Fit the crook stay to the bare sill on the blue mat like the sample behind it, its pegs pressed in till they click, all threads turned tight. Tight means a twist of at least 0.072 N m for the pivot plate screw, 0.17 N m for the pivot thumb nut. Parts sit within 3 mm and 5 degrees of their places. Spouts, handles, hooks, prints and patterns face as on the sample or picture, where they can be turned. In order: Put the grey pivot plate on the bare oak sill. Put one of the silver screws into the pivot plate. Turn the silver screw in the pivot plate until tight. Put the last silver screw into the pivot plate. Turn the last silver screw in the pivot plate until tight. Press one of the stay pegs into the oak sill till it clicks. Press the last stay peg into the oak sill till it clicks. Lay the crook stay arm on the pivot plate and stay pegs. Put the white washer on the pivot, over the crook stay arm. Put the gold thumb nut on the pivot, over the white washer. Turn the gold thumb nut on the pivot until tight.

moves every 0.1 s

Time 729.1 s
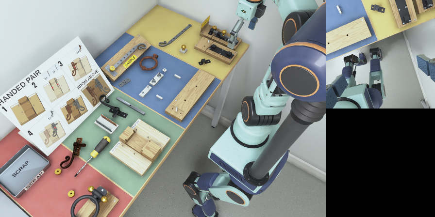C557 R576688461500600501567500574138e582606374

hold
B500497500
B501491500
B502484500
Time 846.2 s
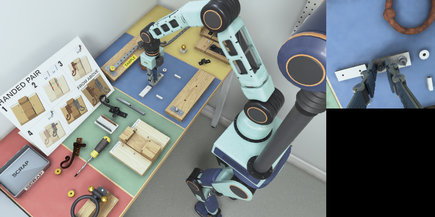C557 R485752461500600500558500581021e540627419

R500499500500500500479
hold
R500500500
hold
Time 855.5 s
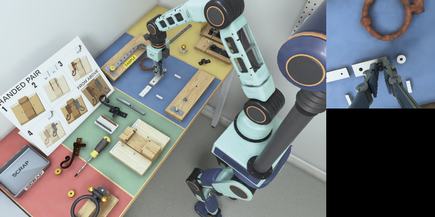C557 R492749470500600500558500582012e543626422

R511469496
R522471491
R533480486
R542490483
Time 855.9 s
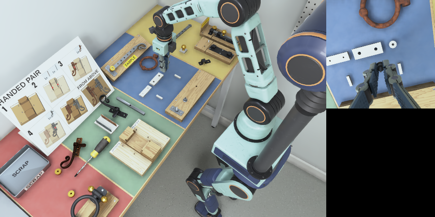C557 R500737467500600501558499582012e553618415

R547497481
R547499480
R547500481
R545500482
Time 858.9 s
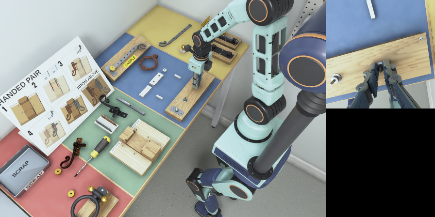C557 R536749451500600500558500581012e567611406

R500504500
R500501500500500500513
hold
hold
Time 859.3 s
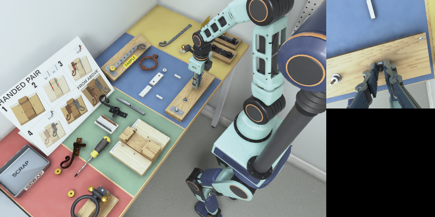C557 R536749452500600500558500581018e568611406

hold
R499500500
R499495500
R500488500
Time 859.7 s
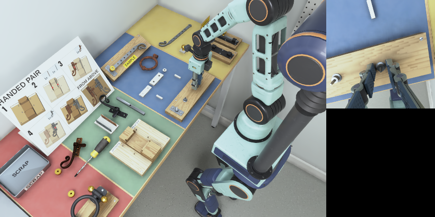C557 R536749451500600500558500581025e568610406

R500477500
R500468502
R498465509
R496467518499498500503
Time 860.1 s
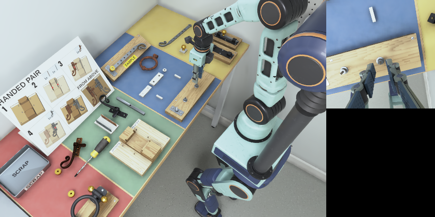C557 R536736453500600501558500581025e574608399

R494477529499488500500
R492489538500477500500
R490497546500474500500
R488500551500475500500
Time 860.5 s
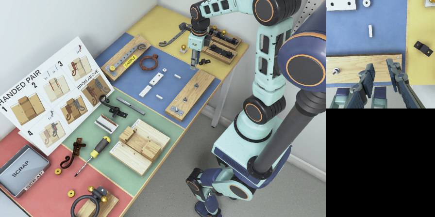C557 R533729468500600500534500594028e570610406

R489501552500476500500
R489501552501476500500
R489500552501476501500
R488500552501476501500
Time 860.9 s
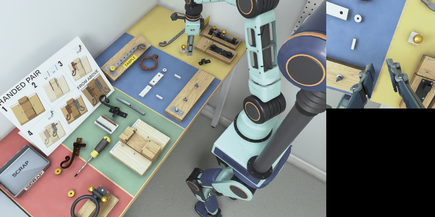C557 R528729491500600499499501600028e564618423

R489501552501475500500
R489501552501476500500
R488500552501476501500
R489500551501476501500
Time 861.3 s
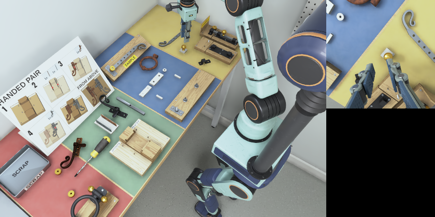C557 R523729514501600499463501593028e560630440

R488501551501474501500
R489503550501474501500
R490507543501476501500
R492512535501479501500
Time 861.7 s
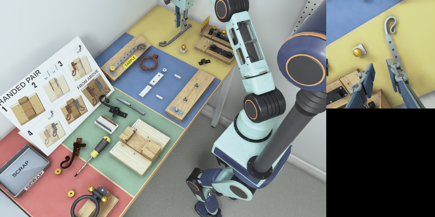C557 R519731534500600499431501573028e557651456

R494519526501488500500
R495526520502496500500
R496530514
R497529509
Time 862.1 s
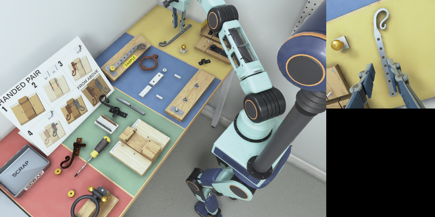C557 R517742543500600500423501564028e553668463

R499523504
R499515501
R500506500
R500501500
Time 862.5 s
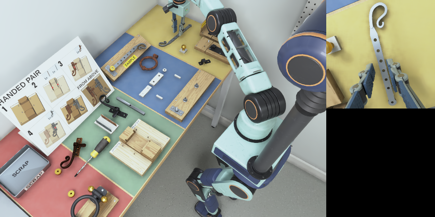C557 R517749544500600500424500564028e553671464

hold
R500500500
R500501500
R499504500
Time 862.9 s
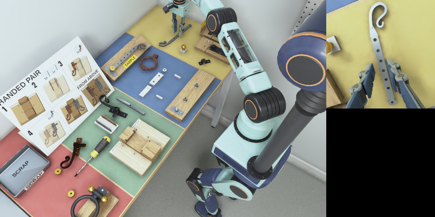C557 R517749544500600500424500565028e553671464

R498507501499501500500
R498510501
R499513500
R500511500
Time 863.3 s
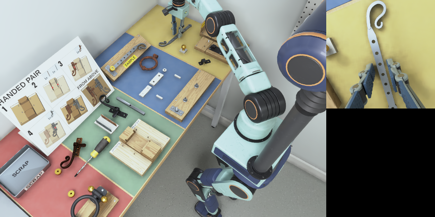C557 R517753544500600499424500565028e553674465

R501509500
R501505500
hold
R500502500
hold
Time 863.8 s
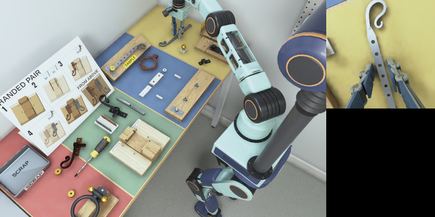C557 R517755544500600500424500565028e553674465

R500502500500500500471
hold
hold
hold
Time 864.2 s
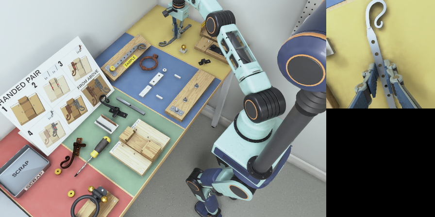C557 R517755544500600500424500565015e553674465

hold
hold
hold
R501496499
R501489499
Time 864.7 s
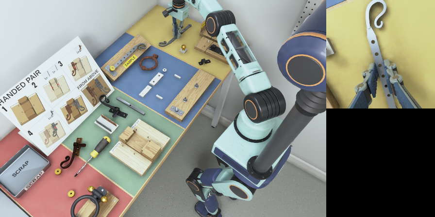C557 R517755544500600500424500565015e553674465

R500476499
R499466497
R500458488
R502456479500503500500
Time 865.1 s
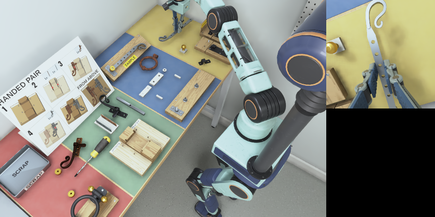C557 R517742542500600500424500565015e554665462

R503464472500517500500
R503477470499532500500
R503487465499542500500
R504491460499545500500
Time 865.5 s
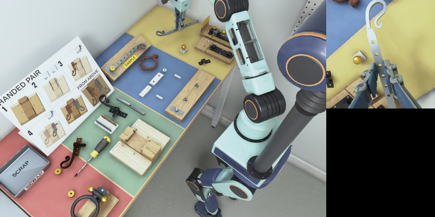C557 R518731529500600500456500590015e556644451

R504495452500547499500
R505498448499546499500
R505500447499546499500
R505500447499547500500
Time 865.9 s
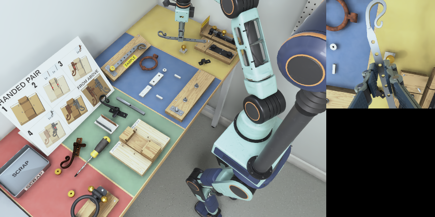C557 R519729508500600501525499597015e557627434

R505500446499547500500
R505499446499546499500
R505499446499547499500
R504499447499546500500
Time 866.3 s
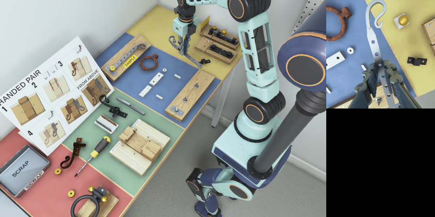C557 R521729484500600501582499558015e558616416

R504500447499546500500
R505500448499546499500
R505500447499547499500
R504499448499546500500
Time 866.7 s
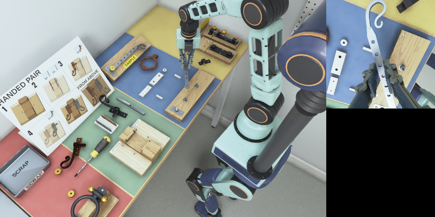C557 R523730461500600501600500492015e565610401

R504501457499543500500
R503505468500539500500
R502514477500524499500
R501521483499509500500
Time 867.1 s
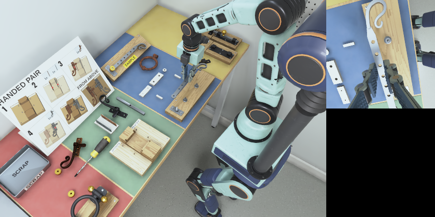C557 R524732446500600501582500443015e570608394

R501520490499501500500
R501514497
R500507500
hold
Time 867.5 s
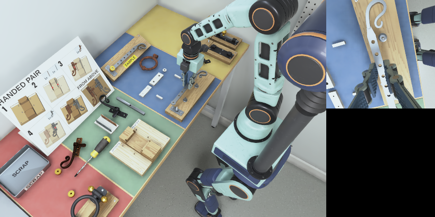C557 R524739443500600500581500442015e567609396

R500499500
hold
hold
R503500498
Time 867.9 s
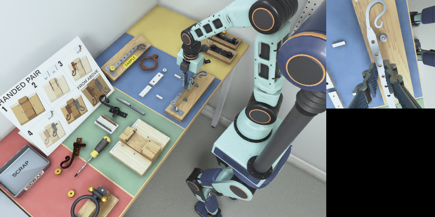C557 R524739443500600500581500442015e567609396

R506501496
R509503494
R510504493
R507504495
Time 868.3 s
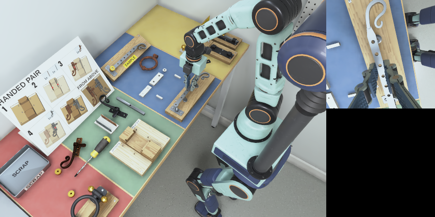C557 R528740441500600500582500442015e569608395

R504504498
R501503500
R500503500
hold
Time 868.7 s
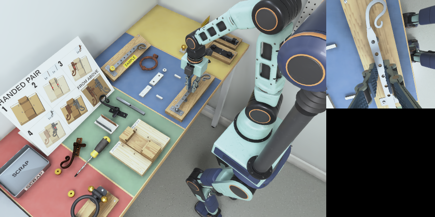C557 R529742440500600500581500442015e569608395

R500501499
R500501499
R500501500
R500502500
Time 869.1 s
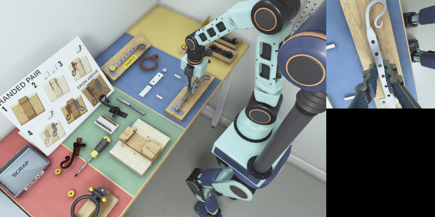C557 R529743440500600500581500442015e568608395

R500503500
R500503500
hold
hold
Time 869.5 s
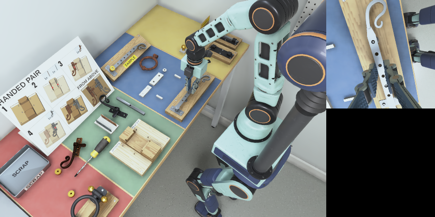C557 R529744440500600500581500442015e567609396

hold
R500502500
R500505500
R500507500
R500507500
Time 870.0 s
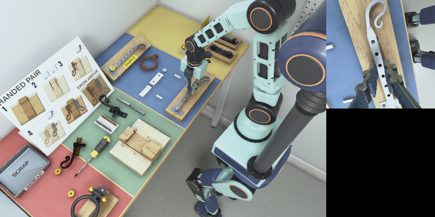C557 R529746440500600500582500442015e566609397

hold
R500501500
hold
hold
R500501500500501500513
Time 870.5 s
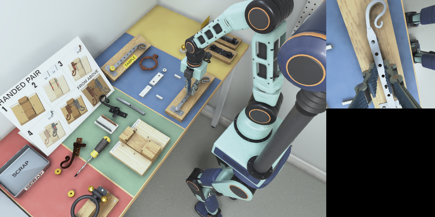C557 R529747440500600500581500442015e565609397

hold
hold
hold
R500497500
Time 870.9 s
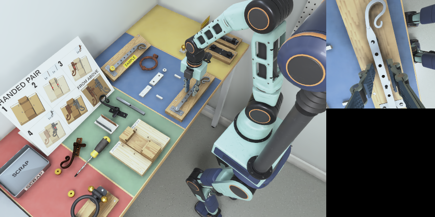C557 R529747440500600500581500441028e565609397

R500492500
R500484501
R499475502
R495474507500494500500
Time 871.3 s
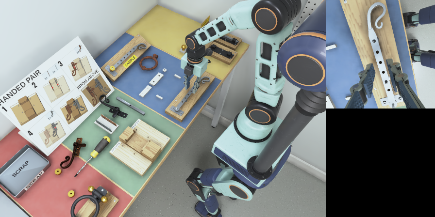C557 R528740441500600500581500441028e570608395

R490482513500485500500
R484492520500474500500
R478498528500466500500
R474499533500461500500
